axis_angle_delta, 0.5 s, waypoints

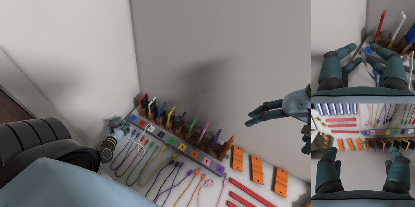R 453 -109 427, 0 0 -100, 0 100 0, 112, tips 19 -66 131, 19 66 131, -19 66 131, -19 -66 131. L 359 429 96, 88 37 -30, 39 -92 1, 29, tips 19 23 131, 19 -23 131, -19 -9 129, -19 15 131. Base. Camera 115 45 771, 52 36 -78, 57 -82 0

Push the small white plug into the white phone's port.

right position: 0.0 0.0 0.0; rotation: 0.57 -0.82 0.05 0.1
left position: 2.3 -2.0 5.5; rotation: 0.17 0.47 -0.87 23.8; gripper: 2.9; thumb: 0.0 0.0 0.0; index: 0.0 0.0 0.0; middle: 0.0 1.1 -0.5; ring: 0.0 -1.2 -0.5
base: 0.0 0.0 0.0
